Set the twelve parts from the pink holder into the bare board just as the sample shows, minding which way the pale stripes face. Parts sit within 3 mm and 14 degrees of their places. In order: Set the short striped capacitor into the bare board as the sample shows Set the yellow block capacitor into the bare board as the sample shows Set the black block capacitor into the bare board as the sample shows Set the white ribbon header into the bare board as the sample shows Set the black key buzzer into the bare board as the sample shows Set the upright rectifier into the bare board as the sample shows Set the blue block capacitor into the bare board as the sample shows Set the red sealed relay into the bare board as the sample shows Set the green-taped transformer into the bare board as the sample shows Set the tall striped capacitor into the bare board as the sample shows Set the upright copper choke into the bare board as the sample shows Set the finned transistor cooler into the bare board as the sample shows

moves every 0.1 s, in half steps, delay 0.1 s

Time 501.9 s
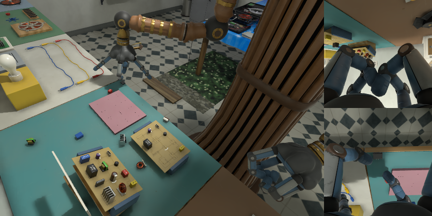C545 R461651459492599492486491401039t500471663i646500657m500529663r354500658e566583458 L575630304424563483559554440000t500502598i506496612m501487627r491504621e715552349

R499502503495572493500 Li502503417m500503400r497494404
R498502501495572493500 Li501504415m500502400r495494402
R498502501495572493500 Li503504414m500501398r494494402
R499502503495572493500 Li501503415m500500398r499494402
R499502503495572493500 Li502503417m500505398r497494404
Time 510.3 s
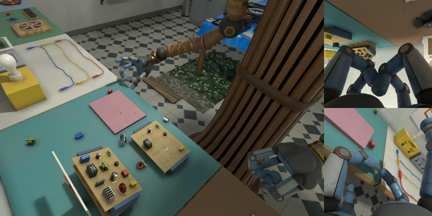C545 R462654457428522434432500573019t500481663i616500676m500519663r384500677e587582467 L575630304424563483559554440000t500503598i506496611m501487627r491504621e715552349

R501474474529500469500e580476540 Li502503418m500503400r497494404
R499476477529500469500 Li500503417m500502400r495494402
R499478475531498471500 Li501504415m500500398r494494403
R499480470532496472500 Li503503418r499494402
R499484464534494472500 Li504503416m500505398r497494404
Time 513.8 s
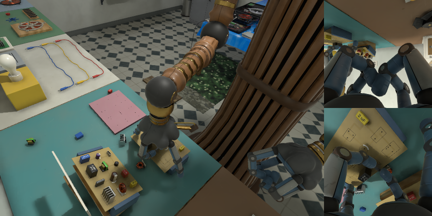C545 R509649342501600501427501432019t500482662i616500677m500520664r384500677e557579428 L575630304424563483559554440000t500503598i506496611m501487627r491504621e715552350

Li504504416m500499398r499494402
Li503503418m500504398r497494404
R495504498 Li500504417m500502400r495494402
Li501503415m500501400r494494403
Li500504417m500500398r499494403
Li504503416m500505398r497494404
Li505503415m500504398r495494402
R498506501500500504500 Li501504416m500502400r494494403
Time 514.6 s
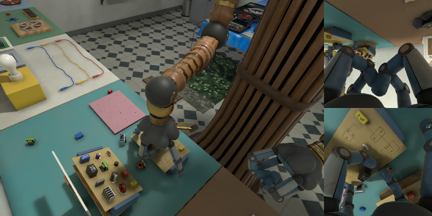C545 R509649342501600501427501432019t500482662i616500677m500520664r384500677e557579428 L575630304424563483559554440000t500503598i506496611m501487627r491504621e715552350

R500508500502502510500 Li503503418m500501400r499494402
R501508497502502510500t500505497m500490494 Li504504417m500500398r497494404
R497506499 Li501503415m500499398r495494402
R496508500 Li505503415m500504398r494494403
R496510500 Li504504417m500502400r499494403
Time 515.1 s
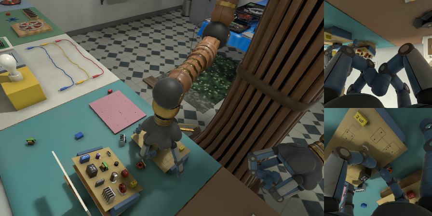C545 R509649342495600501426497433019t500481663i616500677m500520664r384500677e558580429 L575630304424563483559555440000t500503598i506496611m501487627r491504621e715552350

R497510499 Li503503417m500501400r497494404
R497512499 Li504503416m500500398r495494402
Li502503415m500505398r494494403
Li501503415m500504398r499494403
Li505503415m500502400r497494404
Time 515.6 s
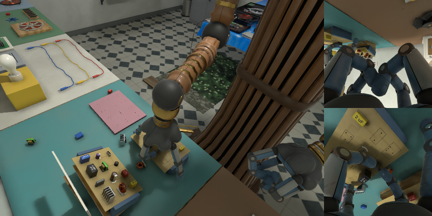C545 R510651342495600501426497433019t500481663i616500677m500520664r384500677e558580429 L575630304424563483559554440000t500503598i506496611m501487627r491504621e715552350

Li504503416m500501400r495494402
Li502503418m500500398r494494403
Rt500503498m500495497 Li501504416m500499398r499494403
Rt500501500m500499500 Li500503417m500504399r497494404
Rt500499500m500501500 Li504503416m500502400r495494402
Rt500498500m500502500 Li503503418m500501400r494494403
Rt500497500m500503500 Li504503417m500500398r499494402
Rt500493500i512500493m500506500r487500493 Li505503416m500499398r497494404
Ri517500491m500506499r483500491 Li501504416m500504398r495494402
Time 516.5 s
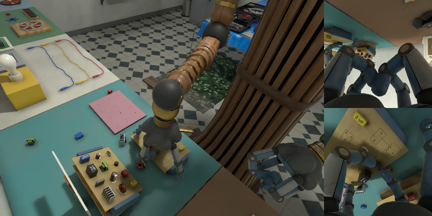C545 R510651342495600501426497433023t500479663i616500677m500521664r384500677e558580429 L575630304424563483559554440000t500503598i506496611m501487627r491504621e715552350

Ri523500486m500504499r481500489 Li503504415m500502400r494494403
Ri516500489r485500489 Li504503416m500501400r499494403
Ri510500492r490500492 Li502503415m500500398r497494404
R496496500i505500496 Li504504417m500505398r495494402
R496480500 Li504503416m500504398r494494403
